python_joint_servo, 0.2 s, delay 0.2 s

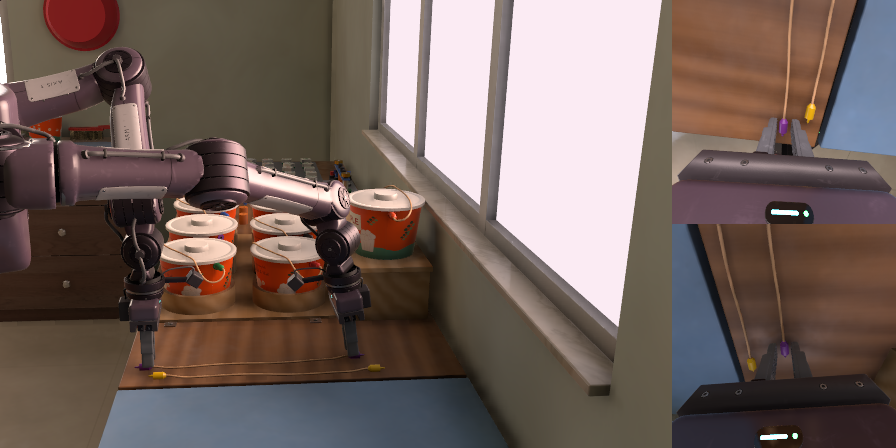R joints 88 10 -120 42 -63 14 148, 666 -180 26, 13 -5 -99, 35 94 0, 20. L joints 108 -9 -128 108 -47 6 2, 320 -47 26, 0 0 -100, -36 -93 0, 20. Torso joints 702. Base. Camera -26 -1288 644, 49 83 -28, 86 -50 2
right.servo_j([1.535, 0.177, -2.092, 0.730, -1.091, 0.236, 2.589])
right.gripper.move(0.020)
left.servo_j([1.891, -0.155, -2.227, 1.888, -0.814, 0.101, 0.032])
left.gripper.move(0.020)
torso.move(0.702)
base.move(0.000, 0.000, 0.000)

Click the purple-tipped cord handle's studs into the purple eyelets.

right.servo_j([1.509, 0.163, -2.098, 0.698, -1.076, 0.239, 2.589])
left.servo_j([1.837, -0.150, -2.227, 1.864, -0.838, 0.066, 0.008])
torso.move(0.703)
